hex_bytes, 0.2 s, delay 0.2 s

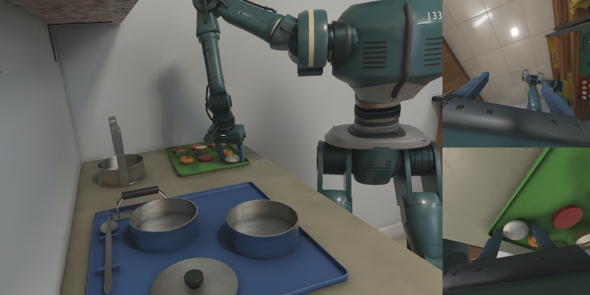R 11 364 1025, 13 94 30, -92 0 40, 62. L 753 147 494, 0 100 0, -98 0 20, 110. Base. Camera 388, -2 30 95, 100 7 0

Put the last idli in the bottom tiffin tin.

8008008008008008008FF800800800800800800000800800800
